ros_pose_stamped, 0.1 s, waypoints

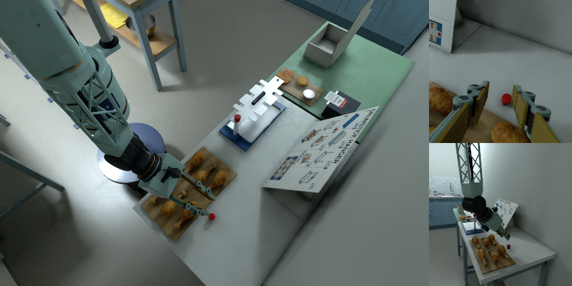R 815 -28 104, 66 24 -71, 33 -94 -2, 45. Base. Camera 982 -158 956, -32 35 -88, 74 67 -1
pose: {position: {x: 0.8146, y: -0.0276, z: 0.1040}, orientation: {x: -0.912, y: -0.151, z: -0.374, w: 0.071}}
gripper: {position: 0.0450}
base: {forward: 0.0000, left: 0.0000, turn_left: 0.000}

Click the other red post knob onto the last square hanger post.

pose: {position: {x: 0.8252, y: -0.0403, z: 0.0820}, orientation: {x: -0.913, y: -0.146, z: -0.376, w: 0.059}}
base: {forward: -0.0002, left: 0.0000, turn_left: 0.000}
